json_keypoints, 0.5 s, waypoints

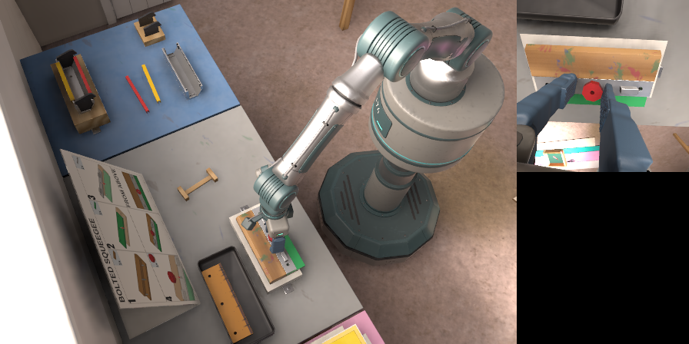R 559 370 911, 0 1 -100, 10 -99 -1, 42. Base. Camera 665 822 2111, -7 -46 -88, -99 12 1
{"arm": {"points": [559.5, 369.0, 1031.3, 556.0, 400.8, 911.5, 562.4, 338.7, 911.1]}, "base": [0.0, 0.0, 0.000]}

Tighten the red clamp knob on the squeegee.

{"arm": {"points": [558.7, 369.7, 1031.6, 558.1, 380.5, 911.7, 560.0, 360.6, 911.6]}, "base": [-0.6, -0.6, 0.000]}
